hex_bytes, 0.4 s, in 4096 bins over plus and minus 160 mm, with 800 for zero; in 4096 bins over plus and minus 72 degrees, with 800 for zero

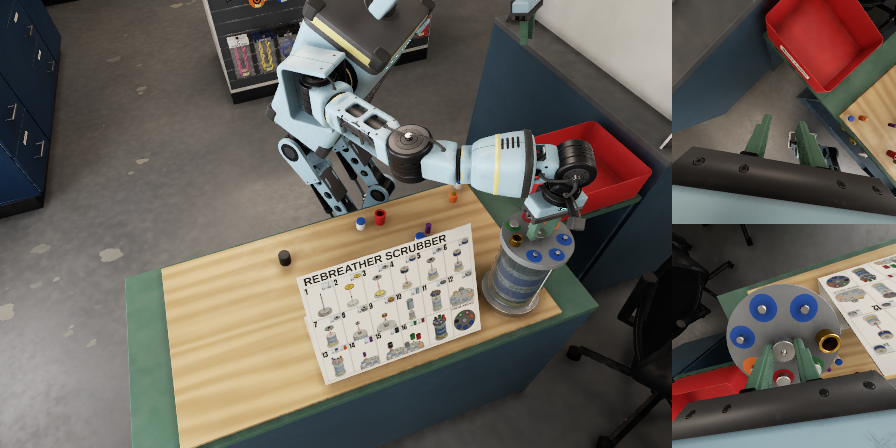R 419 802 602, 0 100 0, -96 0 -28, 28. L 543 710 1267, 20 97 -16, -60 0 -80, 34. Base. Camera 1084, -4 78 62, 100 5 0

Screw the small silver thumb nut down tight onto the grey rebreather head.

8008007F67FC7FBD41CBE800800800800800800AFE800800800
